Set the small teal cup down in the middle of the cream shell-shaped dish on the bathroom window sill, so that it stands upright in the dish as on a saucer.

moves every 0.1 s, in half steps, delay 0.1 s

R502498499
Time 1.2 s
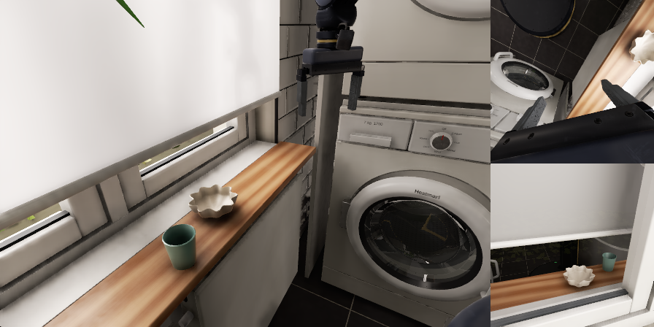C526 R542539393500600500402500478110e578451322

R492502491506496503500
R480508477516490507500
R464514461520482511500
R451520447521476513500
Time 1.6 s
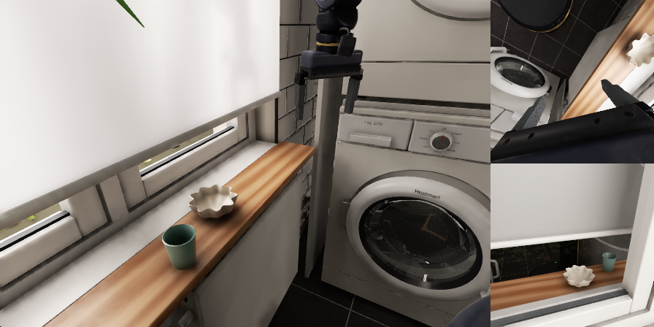C526 R539540390496600508404498473110e579449318

R442524436521474513500
R439524434521474513500
R439524434521474513500
R440524433520472514500
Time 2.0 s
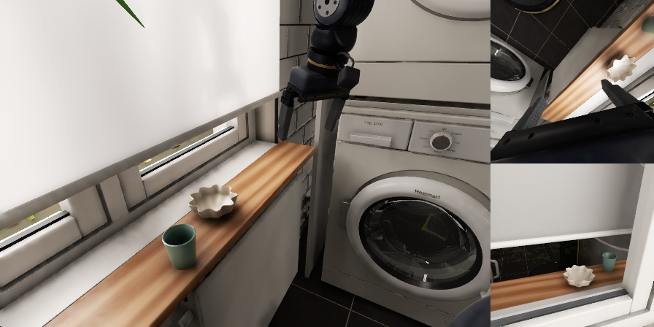C526 R526546376484596522411496454110e579445307

R440524433517472513500
R438524432518472515500
R438524432518472515500
R438524432516472516500
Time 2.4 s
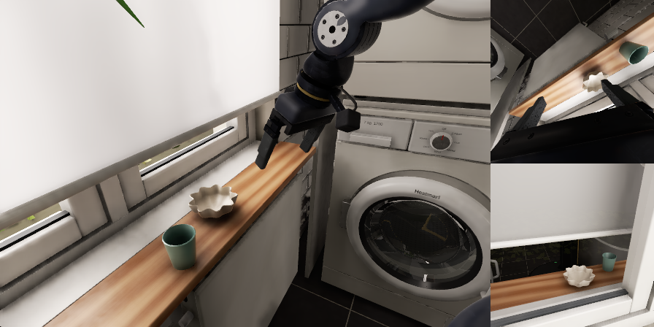C526 R512551361468590530424495435110e578443300

R438524432516472516500
R437524430517472518500
R436526433515472519500
R434528437515472519500
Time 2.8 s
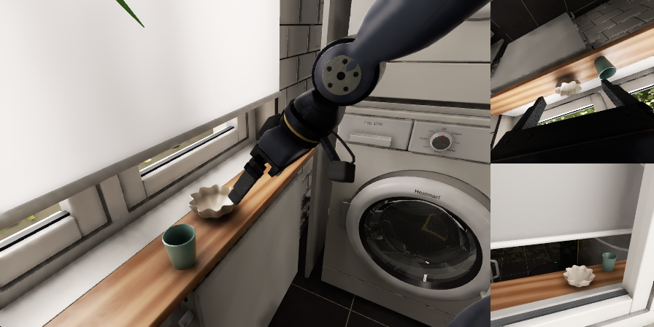C526 R498557345451581533440496420110e573444298

R430532446516476521500
R423534454517478525500
R431532473517484525500
R446526494516488523500
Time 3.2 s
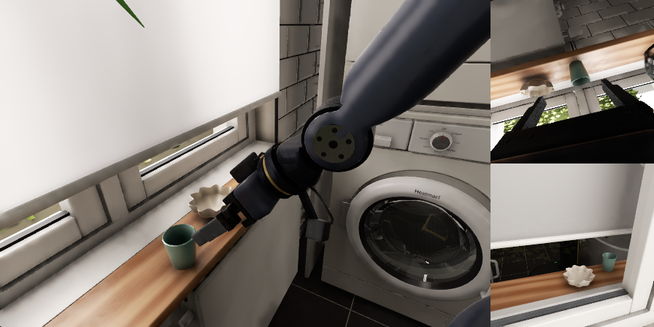C526 R482564335433567532456498410110e560449299

R468516505513494518500
R489506504505498509500
hold
hold
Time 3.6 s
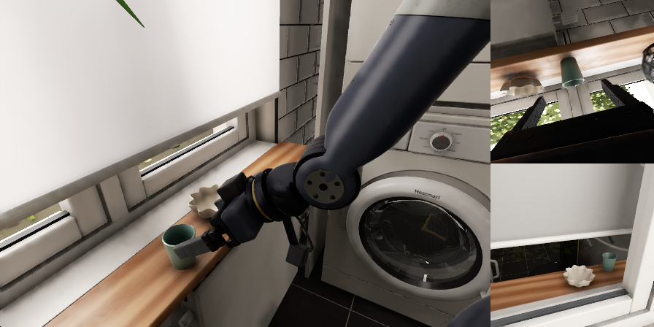C526 R476567335425557533460500409110e550456302

R502498499
hold
R498502501500500500470
R482512508
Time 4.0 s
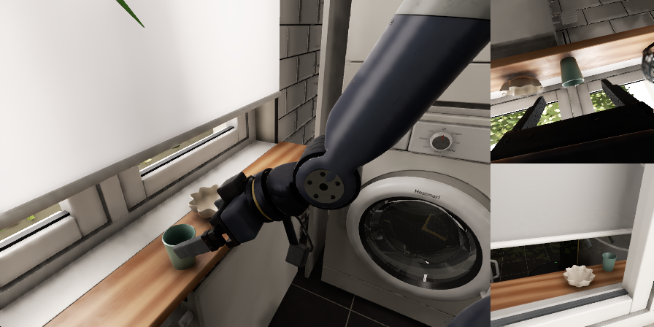C526 R476567335425557533460500409109e550456302

R465524516
R453534518
R453536518500498500500
R462528515
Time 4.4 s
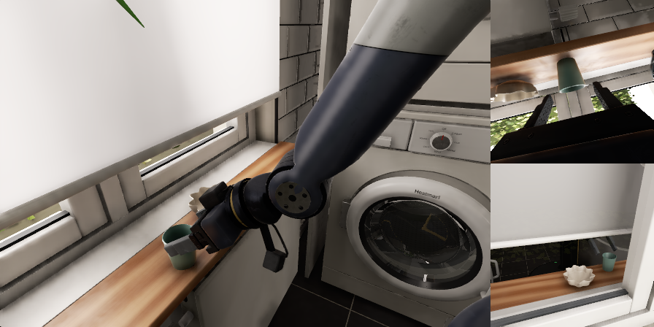C526 R467573338425558533460500408080e544461305

R476516511500500500473
R490506503
R498502501
hold
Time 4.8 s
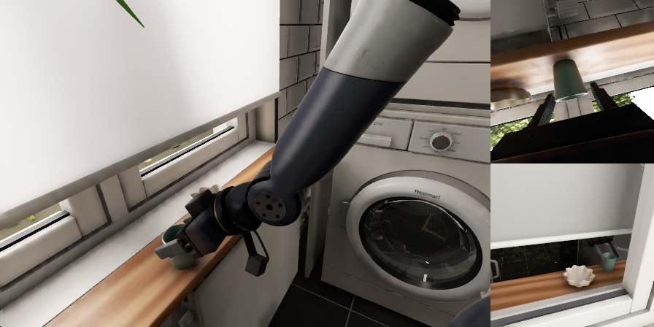C526 R463577340425558533460500408066e539466307

hold
hold
hold
hold
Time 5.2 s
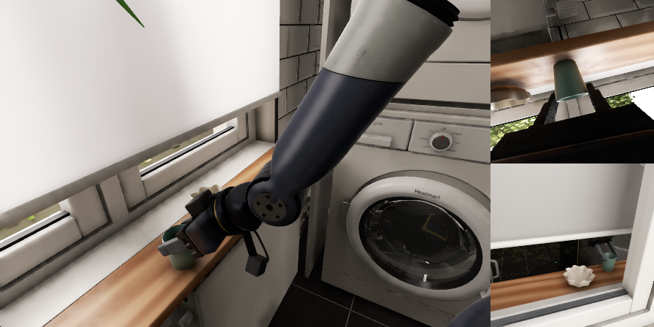C526 R463577340425558533460500408056e539466307

hold
hold
hold
R502496499
